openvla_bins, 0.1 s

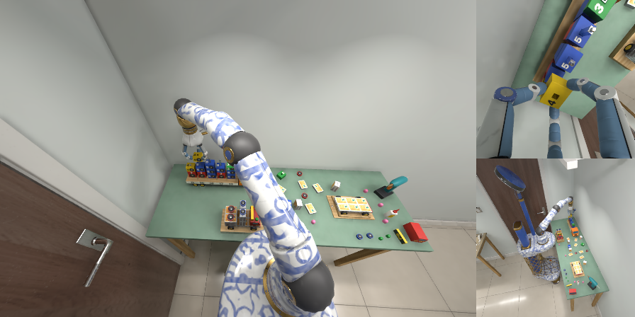R -199 -17 779, 1 68 73, -5 73 -68, 40, tips 0 -24 144, 27 13 146, -27 13 146. Base. Camera 800, 0 -66 -75

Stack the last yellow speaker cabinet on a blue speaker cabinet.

128 129 129 128 128 128 46 128 128 128 128 128 128 128 128 128 128 128 128
